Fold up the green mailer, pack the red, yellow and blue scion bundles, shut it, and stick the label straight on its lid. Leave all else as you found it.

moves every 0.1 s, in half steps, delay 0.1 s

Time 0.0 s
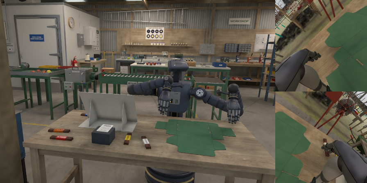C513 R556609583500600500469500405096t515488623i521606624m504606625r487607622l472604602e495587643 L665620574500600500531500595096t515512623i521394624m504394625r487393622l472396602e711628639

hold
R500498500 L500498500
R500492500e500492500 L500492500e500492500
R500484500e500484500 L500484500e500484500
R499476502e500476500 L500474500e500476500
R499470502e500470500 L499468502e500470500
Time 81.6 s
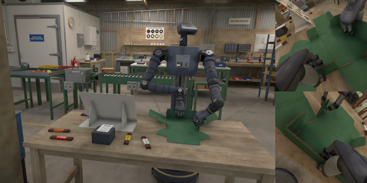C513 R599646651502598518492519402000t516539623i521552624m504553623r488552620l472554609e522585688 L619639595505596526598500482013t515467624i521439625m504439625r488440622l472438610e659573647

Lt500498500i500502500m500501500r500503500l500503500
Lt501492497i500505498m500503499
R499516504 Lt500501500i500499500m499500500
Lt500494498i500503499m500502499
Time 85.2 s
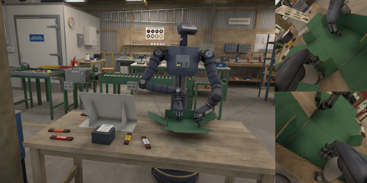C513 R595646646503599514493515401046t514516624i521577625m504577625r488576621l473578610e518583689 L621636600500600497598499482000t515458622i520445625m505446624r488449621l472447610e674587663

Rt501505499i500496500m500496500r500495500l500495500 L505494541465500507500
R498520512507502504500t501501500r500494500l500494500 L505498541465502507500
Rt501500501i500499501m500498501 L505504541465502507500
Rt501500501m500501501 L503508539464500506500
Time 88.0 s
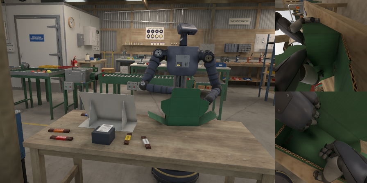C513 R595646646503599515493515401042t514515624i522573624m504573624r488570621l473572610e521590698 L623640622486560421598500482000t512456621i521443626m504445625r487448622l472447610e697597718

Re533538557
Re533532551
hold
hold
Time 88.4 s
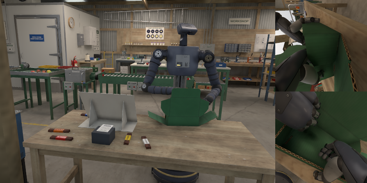C513 R595646647503599515493515401043t514515624i522573624m504573624r488570621l473572610e526596707 L623640622486560421598500482000t512456621i521443626m504445625r487448622l472447610e697597718

L503518490503492500500
L503518490502484501500
L503520490500482503500
L503520490499482504500
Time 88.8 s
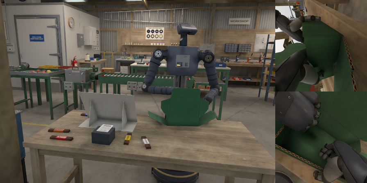C513 R595646646503599515493515401042t514515624i522573624m504573624r488570621l473572610e526596707 L623640622491559419599502490000t512456621i521443626m504445625r487447623l472447610e692599722

L505520491496486502500
L505520491493490496500r501506497
L505520491492494494500
L505520491491494495500
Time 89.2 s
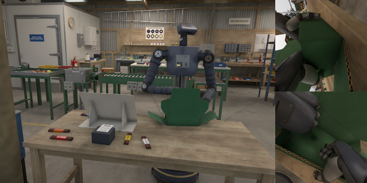C513 R595646646503599515493515401042t514515624i522573624m504573624r488570621l473572610e526596707 L623640622496554416600502497000t512456621i521443626m504444625r487446623l472447610e688599726

L505520491491494495500
L505520491491494495500
hold
Rt501498501i499508501m500509501r500512500l500512500
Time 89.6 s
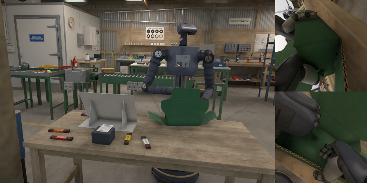C513 R595646646503599515493515401042t514516624i522573624m504573624r488570621l473572610e526596707 L623640622500549413600500500000t512456621i521443626m504444625r486446623l472447610e685599729

L506520492497498497500
hold
hold
hold
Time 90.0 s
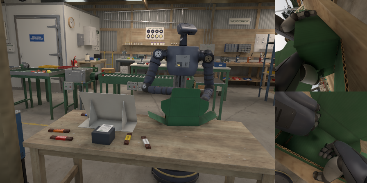C513 R595646647503599515493516401047t514513625i522574624m504576624r488582621l473584610e526596707 L623640622501549413600500501000t512456621i521444625m504444625r486446623l472447610e684600730

L505522491493500499500
R497518500505500504500t501500500 L505522491491500498500
R490510499505492504500t501499500i499507501r500501500l500501500 L505522491491498498500
R483498499506482502500 L504524493490498499500
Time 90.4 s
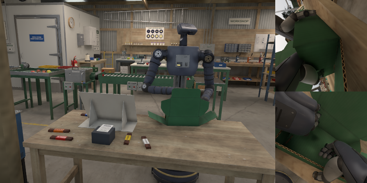C513 R594646647502599516495516401049t515513625i521576625m504578624r488582621l473584610e526595707 L624640622501548412600500501000t512456621i521444625m504444625r486445623l472447610e684600730

R479486498505478504500t500495500i500510501m500508501r500505500l500503500
R480472499502480501500t500497499i500505500m500504500r500502500l500502500 L504524495491500498500
R482446506496484499500t500496500i500503500m500503500r500502500l500503500
R484424513488488498500t501500500i500499500m500499500r500499500l500500499
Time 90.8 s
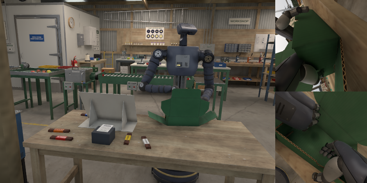C513 R589639648499599515509515402060t515509624i521584625m504584625r488585621l472587610e518592706 L623640621501547412600500502000t512456621i521444625m504444625r486445623l472447610e684600730

R480422514484490497500t500501500l500500499
R473436514483488496500t500503500i500497500m500497500r500497500l500498500
R462456507482482493500t500506500i500497500m500499500l500498500
R458474504481476489500t500503500i500497500m500497500r500497500l500496500
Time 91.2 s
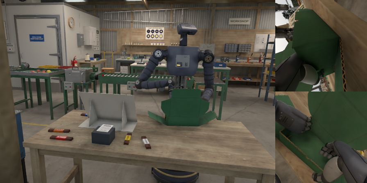C513 R583624651501600501520501402055t515512624i521582625m504582625r488583621l473586609e506586711 L624640621502547412600500502000t512456621i521444625m504444625r486445623l472447610e684600730

R455486501479474488500t500504500i500498500m500498500r500497500l500496500
R453490500478474489500t500510499i500494500m500496500r500495500l500495500
R452490498478474489500t500501500i500499500m500499500l500497500
R452490501479476488500t500506499i500495499m500497499r500496500l500496500
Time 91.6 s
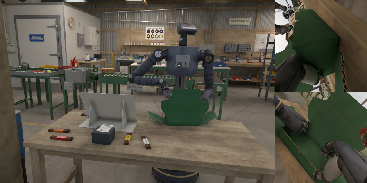C513 R573621651511598486538483409044t515519624i521577625m504579625r488578621l473580609e490573722 L624640621502547412600500502000t512456621i521444625m504444625r486445623l472447610e684600730

R453490500479474488500t499500500i500497500m500497500r500497500
R452490498479474488500t500503500i500498500m500499500r500496500l500496500
R452490498478474489500t501509499i500495500m500498500l500497500
R453490500476474488500t500503500m500495500r500496500l500496500
